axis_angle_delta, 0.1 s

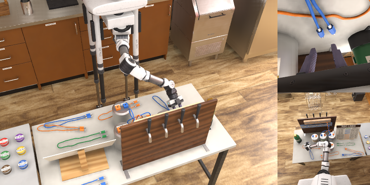R 799 241 814, 66 15 -74, -21 98 0, 36. Base. Camera 2011 -556 2450, -66 26 -71, 36 93 1

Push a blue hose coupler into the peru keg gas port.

position: 0.3 -0.1 -1.1; gripper: 2.9
base: 0.0 0.0 0.0
